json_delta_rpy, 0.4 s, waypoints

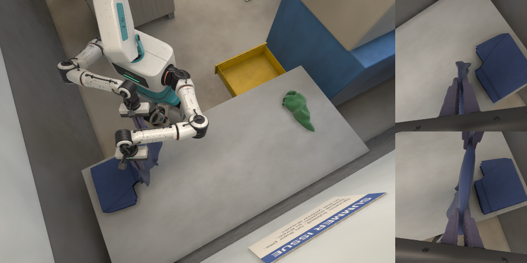R 356 189 1122, 32 20 -93, 51 -86 -1, 11. L 516 286 1119, 22 13 -97, 51 -86 0, 9. Base. Camera 533 635 2154, -28 -18 -94, -49 87 -2

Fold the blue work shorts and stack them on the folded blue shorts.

{"right": {"position": {"x": -1.7, "y": -0.7, "z": 0.4}, "rotation": {"roll": 0.1, "pitch": -0.2, "yaw": -0.9}, "grip": 0.04}, "left": {"position": {"x": -1.3, "y": -0.1, "z": 0.9}, "rotation": {"roll": 0.1, "pitch": -0.3, "yaw": -0.9}, "grip": 0.05}, "base": {"forward": 26.3, "left": 0.0, "turn_left": 0.0}}
